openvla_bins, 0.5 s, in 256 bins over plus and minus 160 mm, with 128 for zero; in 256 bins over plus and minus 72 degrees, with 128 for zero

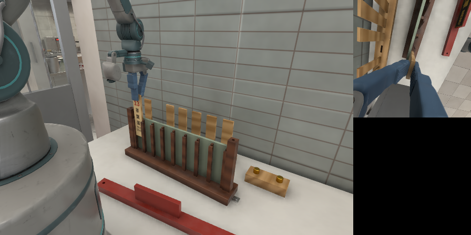R -163 -82 819, 0 92 40, -60 32 -73, 8. Base. Camera 534, 0 -92 -40

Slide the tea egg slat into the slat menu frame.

128 176 149 128 128 128 0 128 128 128
